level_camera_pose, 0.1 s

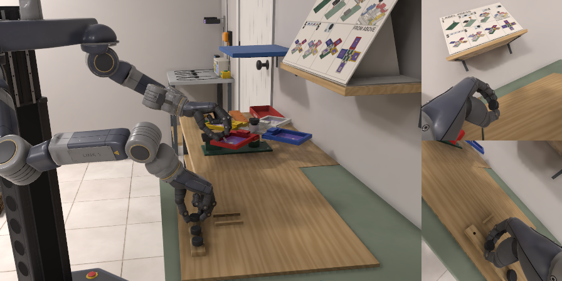R -49 472 882, 0 100 0, 91 0 41, 18, tips 15 30 124, 24 63 126, 6 63 125, -10 43 56, -22 42 51. L 24 354 1168, 52 79 -32, -85 53 -6, 18, tips 15 -30 124, 24 -63 125, 7 -63 125, -10 -43 56, -22 -42 51. Base. Camera 517, -1 31 95, 100 2 0
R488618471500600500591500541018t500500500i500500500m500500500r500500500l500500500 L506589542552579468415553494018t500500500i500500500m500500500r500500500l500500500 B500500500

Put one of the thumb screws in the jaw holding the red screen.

R488613471501600499591500541004t502513497i499492498m500496498l501499500 L508586549550582473413548484004t501486496i499507498m500507497
